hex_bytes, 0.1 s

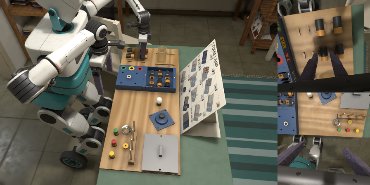R -157 766 712, 0 100 0, -19 0 -98, 128. L 14 1001 1151, 0 100 0, 9 0 100, 39. Base. Camera 1049, -1 77 64, 100 2 0

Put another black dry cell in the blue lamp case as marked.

8008008008008008000008007FF83B800800800AD1800800800
